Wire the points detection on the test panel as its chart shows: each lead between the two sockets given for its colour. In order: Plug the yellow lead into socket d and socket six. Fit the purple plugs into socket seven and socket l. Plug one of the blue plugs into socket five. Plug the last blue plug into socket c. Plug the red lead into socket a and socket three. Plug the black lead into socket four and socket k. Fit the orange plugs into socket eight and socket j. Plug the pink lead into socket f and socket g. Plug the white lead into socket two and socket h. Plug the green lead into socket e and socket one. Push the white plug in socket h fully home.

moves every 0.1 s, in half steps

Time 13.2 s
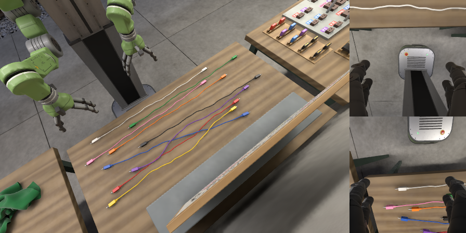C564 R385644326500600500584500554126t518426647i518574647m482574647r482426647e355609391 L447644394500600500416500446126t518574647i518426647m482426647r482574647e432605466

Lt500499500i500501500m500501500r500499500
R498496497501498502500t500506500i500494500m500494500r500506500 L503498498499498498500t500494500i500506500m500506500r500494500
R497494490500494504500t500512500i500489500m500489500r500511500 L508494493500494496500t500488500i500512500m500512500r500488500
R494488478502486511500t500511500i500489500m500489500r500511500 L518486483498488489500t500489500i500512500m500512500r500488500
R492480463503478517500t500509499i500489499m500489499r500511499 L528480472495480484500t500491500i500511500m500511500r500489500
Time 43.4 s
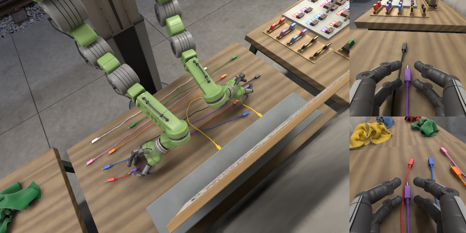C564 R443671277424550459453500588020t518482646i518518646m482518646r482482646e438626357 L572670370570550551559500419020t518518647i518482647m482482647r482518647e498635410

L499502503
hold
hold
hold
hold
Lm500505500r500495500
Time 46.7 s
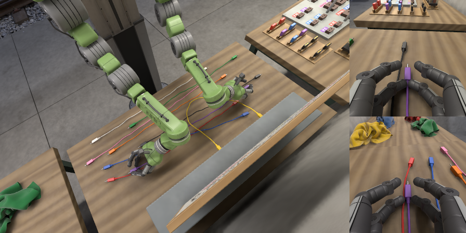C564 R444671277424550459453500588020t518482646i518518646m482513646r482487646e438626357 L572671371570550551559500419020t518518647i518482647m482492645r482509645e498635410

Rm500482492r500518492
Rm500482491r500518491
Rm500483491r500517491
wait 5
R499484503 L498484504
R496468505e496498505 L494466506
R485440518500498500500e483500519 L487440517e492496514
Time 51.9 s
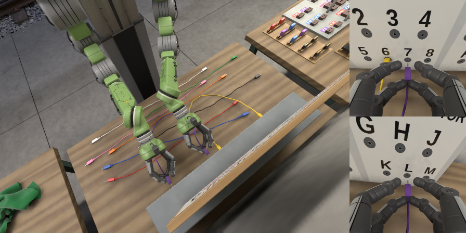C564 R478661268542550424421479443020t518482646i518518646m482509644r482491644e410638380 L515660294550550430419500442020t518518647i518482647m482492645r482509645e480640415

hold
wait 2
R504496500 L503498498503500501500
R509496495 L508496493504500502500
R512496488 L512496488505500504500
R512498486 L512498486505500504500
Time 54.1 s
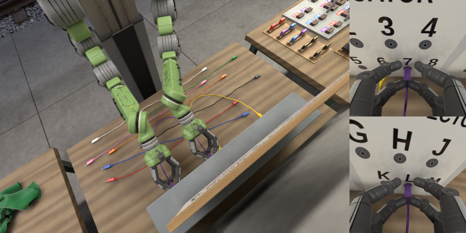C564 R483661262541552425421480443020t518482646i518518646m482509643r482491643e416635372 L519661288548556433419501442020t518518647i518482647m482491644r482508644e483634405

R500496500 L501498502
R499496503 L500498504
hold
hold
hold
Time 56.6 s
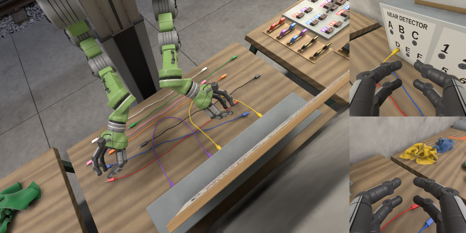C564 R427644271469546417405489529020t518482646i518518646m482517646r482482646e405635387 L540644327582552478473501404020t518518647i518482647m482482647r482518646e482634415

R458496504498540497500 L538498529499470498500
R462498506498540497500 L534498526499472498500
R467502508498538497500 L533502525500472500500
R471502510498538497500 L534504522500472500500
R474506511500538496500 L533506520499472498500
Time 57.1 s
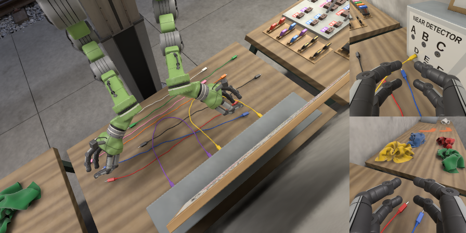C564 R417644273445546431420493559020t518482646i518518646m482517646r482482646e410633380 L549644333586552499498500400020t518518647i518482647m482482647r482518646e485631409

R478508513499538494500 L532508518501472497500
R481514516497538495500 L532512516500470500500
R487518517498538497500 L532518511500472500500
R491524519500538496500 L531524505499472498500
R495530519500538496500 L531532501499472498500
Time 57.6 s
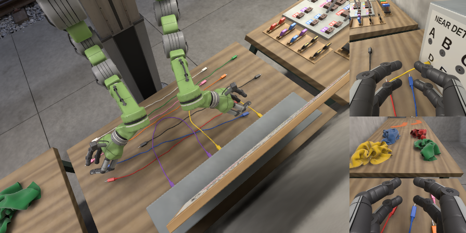C564 R413649277427548452444498583020t518482646i518518646m482517646r482482646e416631372 L558649336584550521524500403020t518518647i518482647m482482647r482518646e489626400

R501542521498538497500 L532540495500474500500
R506548518498534497500 L532546491500476500500
R506542515498524497500 L525542492500482500500
R503530510501516497500 L515532494498488501500
R502516508501508497500 L506516499
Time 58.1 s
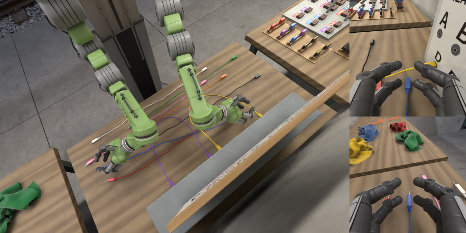C564 R414659280419550469464499593020t518482646i518518646m482517646r482482646e421629365 L564659334579550535540501409020t518518647i518482647m482482647r482518646e495616387

hold
hold
R499498503
hold
hold
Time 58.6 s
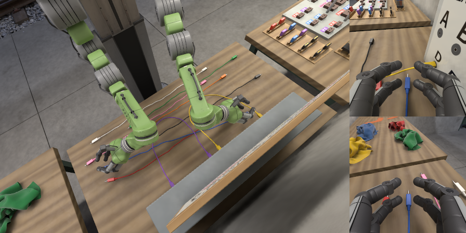C564 R414660281419550469464500593020t518482646i518518646m482517646r482482646e421629364 L564659334579550535540500408020t518518647i518482647m482482647r482518646e496616387

L501498502
hold
R499498503
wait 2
R501504502 L500504504
R499512503 L499512505
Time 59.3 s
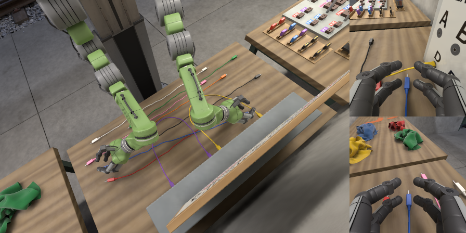C564 R414660280419550469464500593020t518482646i518518646m482517646r482482646e421629364 L564660334579550535540500408020t518518647i518482647m482482647r482518646e496615387

R499524503 L499524505499502498500
R498532504498502501500 L498532504
R498538504 L499538505
R500538504 L499536503500502500500
R502528503 L500528504
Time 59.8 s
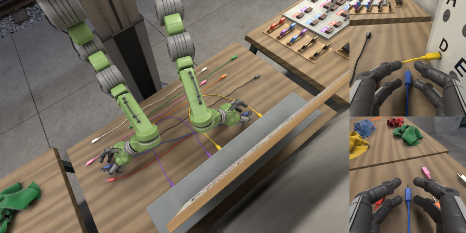C564 R413669281419550470466500594020t518482646i518518646m482517646r482482646e421632364 L564668334580550534539500408020t518518647i518482647m482482647r482518646e496617386

R499516503 L499518503
R499506503
L499500505
hold
R499498503
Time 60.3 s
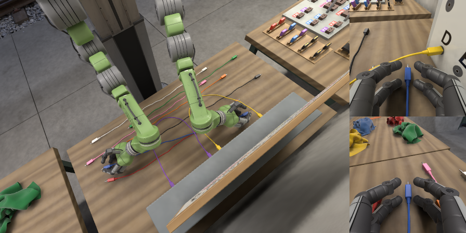C564 R414671281419550470465500594020t518482646i518518646m482517646r482482646e421633364 L564671334580550534539500408020t518518647i518482647m482482647r482518646e496617385

hold
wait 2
L500496507
hold
hold
R500498504
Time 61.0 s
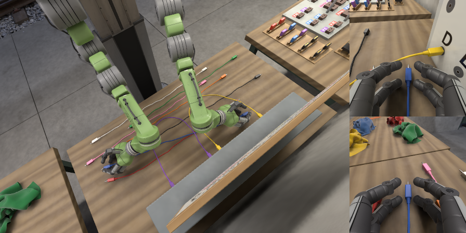C564 R413671281419550470465500594020t518482646i518518646m482517646r482482646e421633364 L564671335580550534539500408020t518518647i518482647m482482647r482518646e496617386

hold
R499498503 Lm500518493r500484495
Lr500482493
Lm500518492r500482492
Lm500517491r500483491
hold
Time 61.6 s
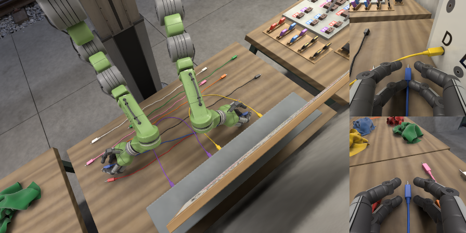C564 R413671281419550470465500594020t518482646i518518646m482517646r482482646e421633364 L564671335580550534539500408020t518518647i518482647m482492643r482510644e496617386

hold
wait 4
Rm500483494r500516495
Rm500482492r500518492
Rm500482492r500518492
Rm500483491r500517491
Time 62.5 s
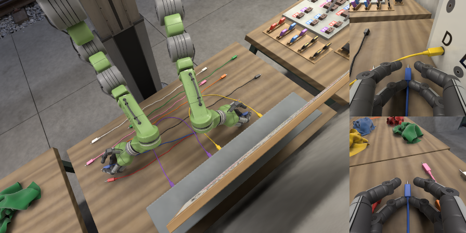C564 R413671281419550470465500594020t518482646i518518646m482509643r482491643e421633364 L564671335580550534539500408020t518518647i518482647m482492643r482510644e496617386

Rr500517491
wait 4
R499484503 L499484505
R499466505 L494468510
R494444510 L484446528
R490430518500498500500 L469432550
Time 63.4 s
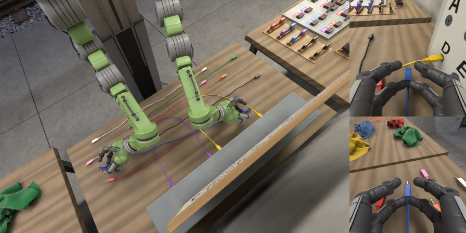C564 R413664282419550470465500594020t518482646i518518646m482509643r482491643e421631365 L562663338580550533538500408020t518518647i518482647m482492643r482510644e494621390

R486434524 L455436570
R483446531500498500500 L445448584499502498500
R483462531 L440462591
R483474531500498500500 L438472592502500499500
R482480529499496503500 L439480594
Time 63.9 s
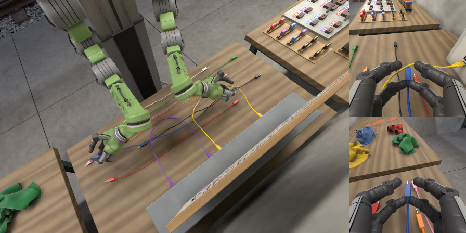C564 R409653289420551467462501593020t518482646i518518646m482509643r482491643e416629372 L547652359581550530536498407020t518518647i518482647m482492643r482510644e485632413

R483482531499494503500 L440484596503500498500
R489480529500490500500 L444482598502504499500
R499476526500484500500 L450480597502508499500
R520474518500474500500e481498539 L471478577502512499500e490506557
R538474510498466501500 L498476552503516501500
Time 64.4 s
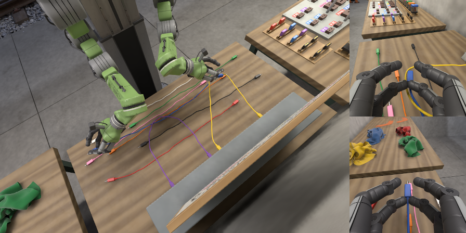C564 R410647294426550455448501586020t518482646i518518646m482509643r482491643e411630381 L536647380583550524529499404020t518518647i518482647m482496642r482507642e479636437

R555478498500462500500e492504518 L521478520502520499500e500506544
R563480493501462502500e497506518 L536482498502522499500
R569482492500462500500e496500516 L543484482502522499500
R573484494500460500500e497502515 L545484478500522500500e503508501
R576486499500460500500 L542484477499522498500
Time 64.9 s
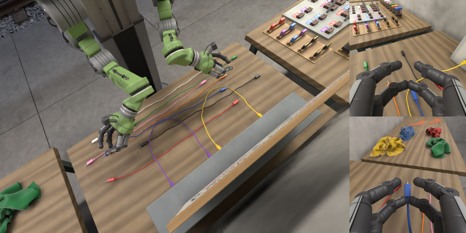C564 R428643291445550433422500563020t518482646i518518646m482509643r482491643e409631386 L546643377586550508510500400020t518518647i518482647m482496642r482507642e480639443

R579486504500460500500 L541486478499522498500
R582490510499462498500 L538488478499522498500
R584492513499462498500 L536490479500522500500
R588494516500460500500 L534492480500524500500
R590494519500460500500 L533494481500524500500
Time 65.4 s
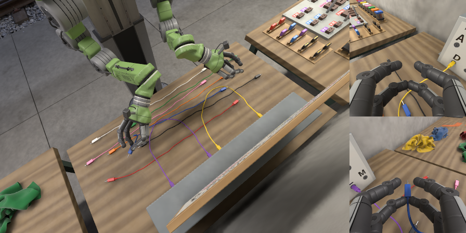C564 R450641294471550418406500533020t518482646i518518646m482509643r482491643e410632389 L556640371586550491490500401020t518518647i518482647m482496642r482507642e482640444

R593494524499460498500 L529496483499524498500
R595494528499460498500 L527494482499522498500
R596496529500460500500 L525496483500522500500
R598496533500460500500 L525496483500522500500
R601500533500462500500 L523498484500522500500
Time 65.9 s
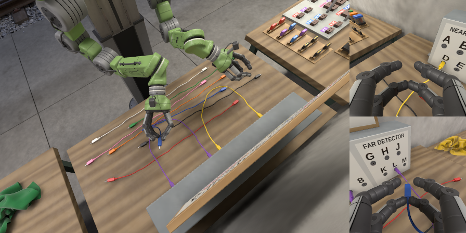C564 R476640301500550413400500499020t518482646i518518646m482509643r482491643e412633390 L563640365583550475471500404020t518518647i518482647m482496642r482507642e483641445

R602500535499462498500 L521498485499522498500
R602500535499462498500 L520498483499522498500
R600500536502462499500 L519500484498522501500
R601498533502462499500 L519498484498522501500
R603500532500462500500 L517500485500520500500
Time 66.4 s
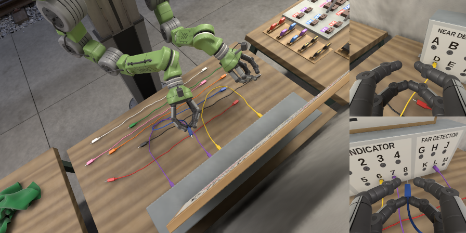C564 R504640310528550418405500467020t518482646i518518646m482509643r482491643e418633390 L568640360577550459453500412020t518518647i518482647m482496642r482507642e484642445

R603502530500464500500 L516502484500520500500
R603504525500466500500 L515502482500520500500
R601508510501468497500 L513506483500518500500
R596518494501472497500 L511508487499514498500
R570542482502482499500 L505508492499510498500
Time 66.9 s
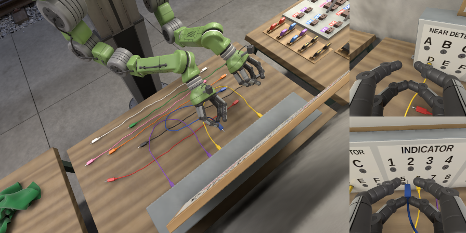C564 R531643313549550428417500444020t518482646i518518646m482509643r482491643e429631386 L572641356570550449441500419020t518518647i518482647m482496642r482507642e486642445

R541566478 L501504497
R517578481500496500500 L498502501500502500500
R506570487
R502554492
R500534496
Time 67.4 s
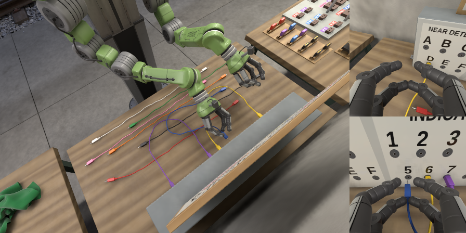C564 R535660310551550430419500441020t518482646i518518646m482509643r482491643e433635384 L572642356569550447439500420020t518518647i518482647m482496642r482507642e486642445

R498516497
hold
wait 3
L497498499
R496498500 L496498498
hold
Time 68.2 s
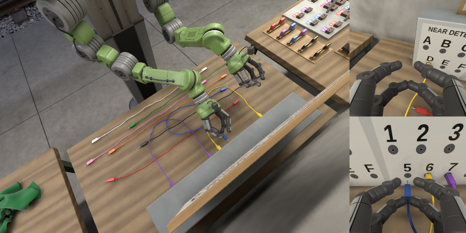C564 R535661309551550430419500441020t518482646i518518646m482509643r482491643e433635383 L572642355569550448440500420020t518518647i518482647m482496642r482507642e487642445

hold
R497498499
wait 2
R499498498
R502498496
R507496491
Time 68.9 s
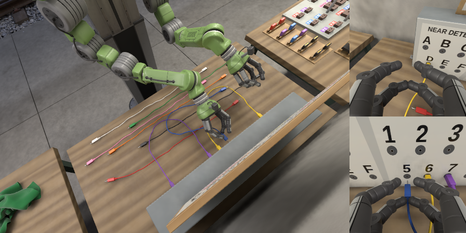C564 R536661308551550430419500441020t518482646i518518646m482509643r482491643e433635383 L572642355569550448440500420020t518518647i518482647m482496642r482507642e487642445

R509496488502502499500
R508498486
R508498486
R506500490
R505498492
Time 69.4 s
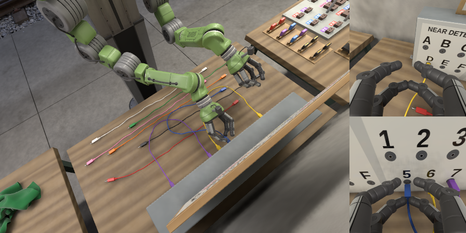C564 R538661305550550430418500442020t518482646i518518646m482509643r482491643e436634381 L572642355569550448440500420020t518518647i518482647m482496642r482507642e487642445

hold
L497498499
hold
hold
R504498491
R508498486
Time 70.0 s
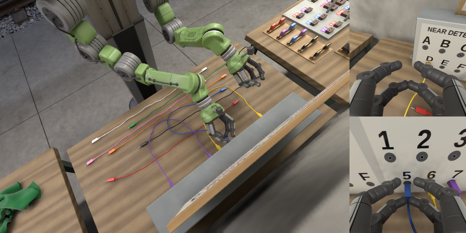C564 R539661304550550430418500442020t518482646i518518646m482509643r482491643e437633380 L572642355569550447440500420020t518518647i518482647m482496642r482507642e487642445

R510498482
R511500480
R511500480
R511500480
R511500480
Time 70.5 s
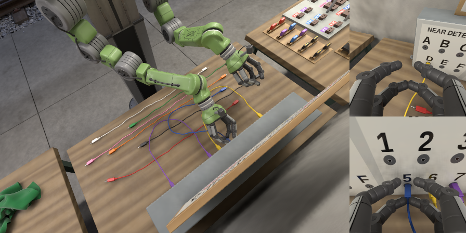C564 R540661303550551430418500442020t518482646i518518646m482509642r482491642e439632379 L571641356569549447440500420020t518518647i518482647m482496642r482507642e487642445

R509498481
R504498491
R497498499
R497498499
hold
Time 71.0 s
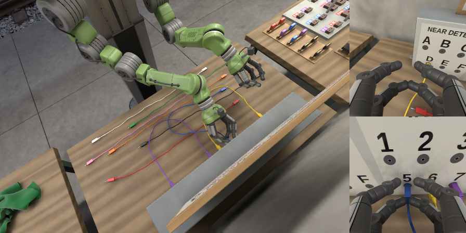C564 R540661303550551430418500442020t518482646i518518646m482509643r482490643e438632379 L572642355569550448439500420020t518518647i518482647m482496642r482507642e487642444

hold
Rm500487494r500513494
R497496499m500495498r500505498
R492496507t500501500m500499500r500501500
R483492519m500500499 L497498499
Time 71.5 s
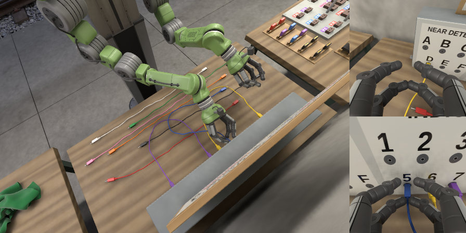C564 R539660304550550430418500442019t518482646i518518646m482508643r482490643e438633380 L572642355569550448440500420020t518518647i518482647m482496642r482507642e487642445

R464486537500502500500m500500499r500501500 L492496498500502500500
R446478550500504500500m500504501r500498501 L486494496500504500500
R433464548500508500500m500507503r500494502 L475492489500506500500
R428452535500510500500m500508503r500493502e449496528 L467492480500510500500e499502498
R425444514500516500500t500499500m500506503r500494502e471494515 L458492469500516500500e496498498
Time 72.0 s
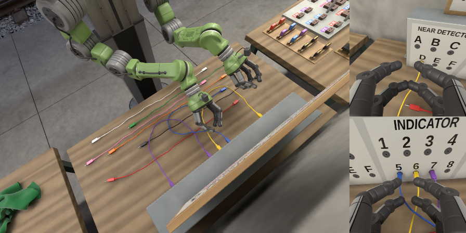C564 R524652314546550427415501447019t518483646i518518646m482515645r482486645e426635387 L567641352566550444435500424020t518518647i518482647m482496642r482507642e486642445

R424444496500520500500m500504502r500496502 L452492458500518500500
R422454478498522501500 L446494448500520500500
R421464468498524501500r500498501 L446494436500524500500
R428480461500524500500 L455500427500524500500
R438492462500522500500 L470506422500522500500
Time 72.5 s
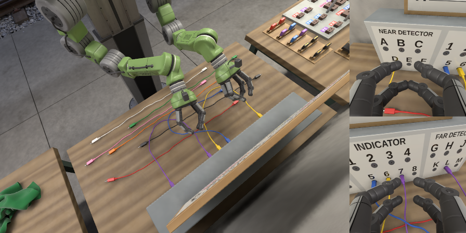C564 R505643307532550419407501464020t518482646i518518646m482517646r482482646e419634389 L555640336554550433422500438020t518518647i518482647m482496642r482507642e487641440

R462498476498516501500 L495512433
R485500490 L516514449
L520510467498502501500
Re500488500 L515504482e509500488
Re498490501 Le507498491
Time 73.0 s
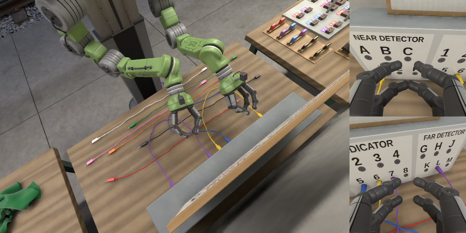C564 R502643304527550418405500469020t518482646i518518646m482517646r482482647e418634388 L558643325551550430419500441020t518518647i518482647m482496642r482507642e491640432

hold
L498498501
hold
hold
hold
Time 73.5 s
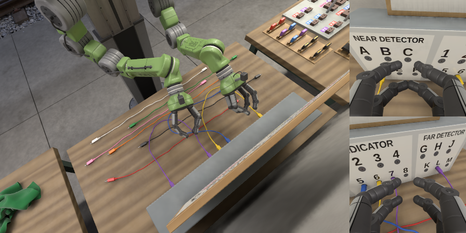C564 R502643304527550418405500468020t518482646i518518646m482517646r482482647e418633388 L558643325551550430419500441020t518518647i518482647m482496642r482507642e491640432

R499500503 L499500503
hold
hold
hold
R498496501 L491496512m500486505r500512505
R497494502 L481494527500498500500
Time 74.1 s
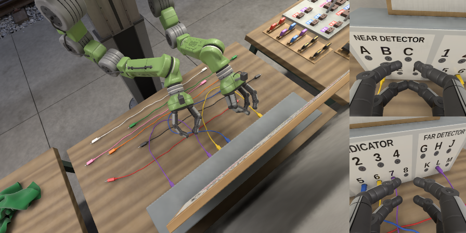C564 R502643304527550418405500468020t518482646i518518646m482517646r482482647e418633388 L557643326551550430419500441020t518518647i518482647m482495642r482507643e491640433

R489492504 L467492554500494500500r500512504
R477492509 L459492575500486500500m500493502
R458494515 L464496584500476500500r500502500
R446498518 L476498581500468500500m500499500
R443502513 L489502569502462499500
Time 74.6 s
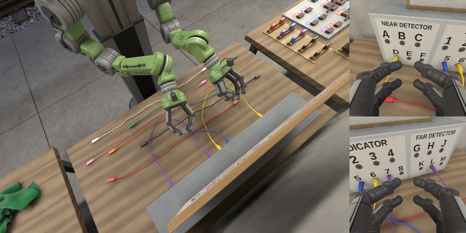C564 R495642307528550418405500468020t518482646i518518646m482517646r482482647e411634391 L550642343561550438429499430020t518518647i518482647m482482647r482519647e483642446

R447504505 L500504556502460499500
R454504497 L506506545500460500500
R461504488 L506504543500460500500
R464500482 L505502541500460500500
R466500481 L504498539502460499500
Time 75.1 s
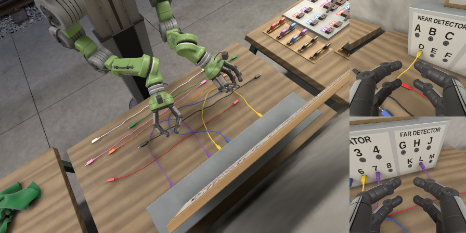C564 R484643305528550418405500468020t518482646i518518646m482517646r482482647e403635395 L551643356578550462457500410020t518518647i518482647m482482647r482518647e481642447

R466500478 L501500537502460499500
R469500474 L499500533500460500500
R472498472 L498500529500460500500
R473498470 L496498525500460500500
R473498470 L494502525500460500500
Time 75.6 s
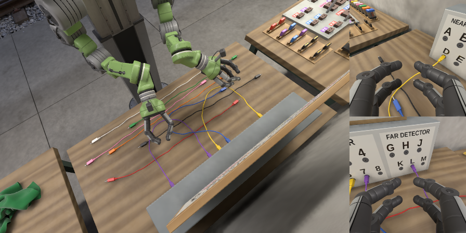C564 R476643298527550418405500468020t518482646i518518646m482517646r482482647e401635396 L552643365586550491490500400020t518518647i518482647m482482647r482518647e482640440

R473498470500500500500 L490506522500460500500
R473496470 L488510519500460500500
R473492470 L484514516500460500500
R471490471 L482522513500460500500
R471488471 L479532508501462502500
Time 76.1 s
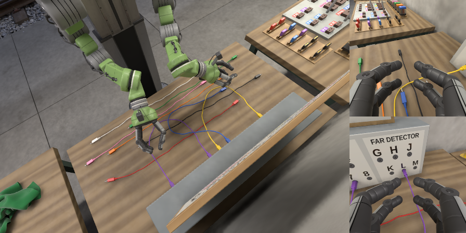C564 R469642290528550418405500468020t518482646i518518646m482517646r482482647e401635395 L548647370584550522525499403020t518518647i518482647m482482647r482518647e483636430

R472484472 L479544503501464502500
R474482476 L478554499500466500500
R479484484 L483550498500474500500
R486486492 L489538497500484500500
L496520500
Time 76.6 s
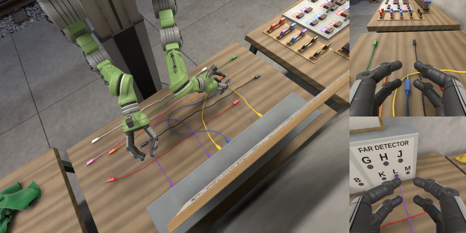C564 R463639284528550418405500468020t518482646i518518646m482517646r482482647e402634393 L544658370576549543549500413020t518518647i518482647m482482647r482518647e484634420

hold
hold
R499498503
hold
L498504501
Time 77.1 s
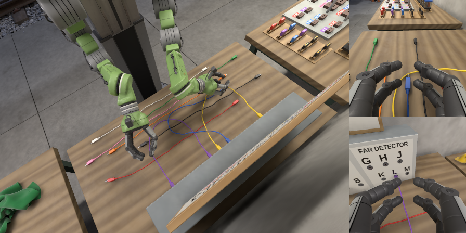C564 R463638284528550418405500468020t518482646i518518646m482517646r482482647e402634393 L544659370576550543549500413020t518518647i518482647m482482647r482518647e484634420

L498512501
L501524502498502501500
L501534502
L501540502499502503500
L500538500
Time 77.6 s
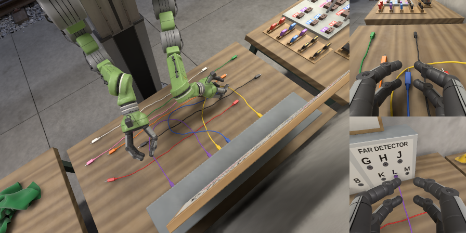C564 R463638284527550418405500468020t518482646i518518646m482517646r482482647e402634393 L544667370575551542548500413020t518518647i518482647m482482647r482518647e484637420

L500528500500502500500
L498518501
L499510503
L499502503
hold
hold
